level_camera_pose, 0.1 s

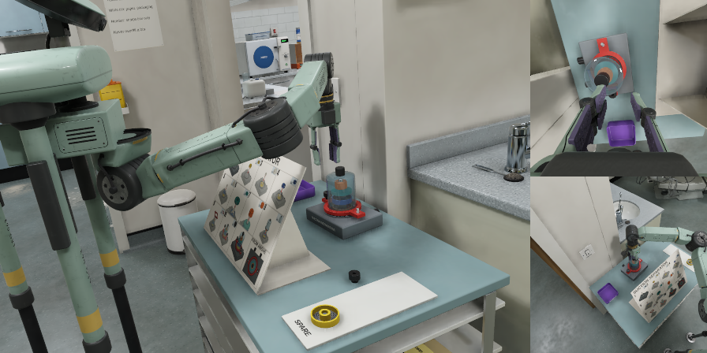R 129 346 1155, 0 100 0, -95 0 -30, 40. Base. Camera 547, -4 32 95, 99 12 0
R532586539500600500405500470040 B500500500

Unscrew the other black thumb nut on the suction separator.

R532587549500600500407500464040
